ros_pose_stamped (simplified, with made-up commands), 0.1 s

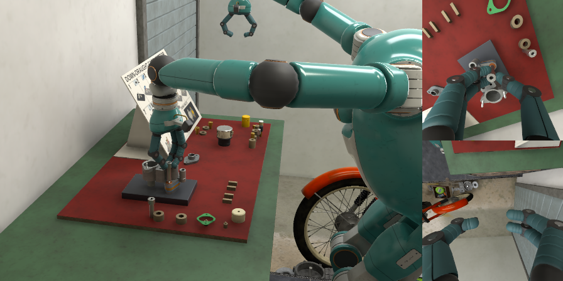R 540 -526 297, 1 0 -100, 100 1 1, 42, tips 0 -30 129, 12 29 130, -12 29 130. L 598 274 118, -2 -1 -100, 54 84 -2, 6, tips 0 13 145, 12 -11 147, -12 -11 147. Base. Camera 304 1259 610, 17 -91 -39, -98 -19 2
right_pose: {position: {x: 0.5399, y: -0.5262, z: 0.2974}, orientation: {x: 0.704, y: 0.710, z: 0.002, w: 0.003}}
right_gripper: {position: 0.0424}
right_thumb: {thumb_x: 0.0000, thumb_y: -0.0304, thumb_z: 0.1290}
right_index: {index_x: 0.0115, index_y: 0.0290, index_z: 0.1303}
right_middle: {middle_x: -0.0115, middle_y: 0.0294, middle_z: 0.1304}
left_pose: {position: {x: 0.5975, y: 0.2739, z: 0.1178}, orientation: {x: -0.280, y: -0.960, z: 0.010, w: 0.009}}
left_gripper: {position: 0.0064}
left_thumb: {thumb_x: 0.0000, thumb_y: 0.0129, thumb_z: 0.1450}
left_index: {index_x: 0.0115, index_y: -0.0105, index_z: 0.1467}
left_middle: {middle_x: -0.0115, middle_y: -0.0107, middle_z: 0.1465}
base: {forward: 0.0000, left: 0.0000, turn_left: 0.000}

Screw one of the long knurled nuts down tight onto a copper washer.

right_pose: {position: {x: 0.5399, y: -0.5260, z: 0.2974}, orientation: {x: 0.704, y: 0.710, z: 0.002, w: 0.003}}
right_gripper: {position: 0.0420}
right_thumb: {thumb_x: 0.0000, thumb_y: -0.0300, thumb_z: 0.1290}
right_index: {index_x: 0.0115, index_y: 0.0289, index_z: 0.1304}
right_middle: {middle_x: -0.0115, middle_y: 0.0291, middle_z: 0.1303}
left_pose: {position: {x: 0.5985, y: 0.2730, z: 0.1178}, orientation: {x: -0.500, y: -0.866, z: 0.007, w: 0.011}}
left_gripper: {position: 0.0000}
left_thumb: {thumb_x: 0.0000, thumb_y: 0.0094, thumb_z: 0.1438}
left_index: {index_x: 0.0115, index_y: -0.0058, index_z: 0.1449}
left_middle: {middle_x: -0.0115, middle_y: -0.0069, middle_z: 0.1458}
